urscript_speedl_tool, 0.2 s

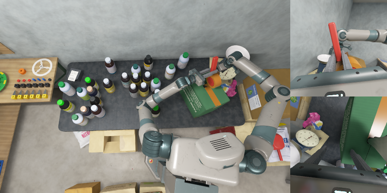R 579 1169 602, -5 100 6, -92 -2 -39, 100. L 476 990 537, 92 -1 39, 36 -35 -86, 23. Base. Camera 2279, -2 95 32, 100 2 0

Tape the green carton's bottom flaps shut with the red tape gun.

speedl(in_tool([0.000, 0.000, 0.000, 0.00, 0.00, 0.00]), a=5) # right
rq_move(56) # right
speedl(in_tool([0.045, -0.202, 0.002, -0.03, -0.03, -0.50]), a=5) # left
rq_move(255) # left
set_base([0.000, 0.000, 0.00])
